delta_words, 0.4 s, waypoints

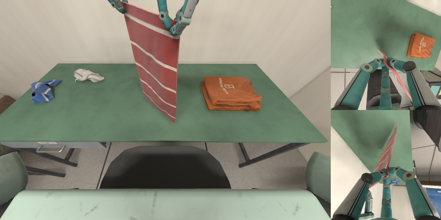R 20 77 303, -23 91 33, -76 5 -65, 2, tips 0 -3 148, 10 7 147, -8 7 147. L -142 76 486, 21 94 28, 72 -34 61, 0, tips 0 11 148, 4 -5 148, -6 -5 148. Base. Head 0 52. Camera 1363, 0 79 61, 100 0 0

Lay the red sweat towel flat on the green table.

R left 52 down 14 near 12 tipnear 4 cw 13 tipleft 5 open 48t500535472i460476460m537476461 L right 8 down 13 away 18 cw 14 tipleft 3 open 53t500464473i461525457m540524457 B500500500 E499500
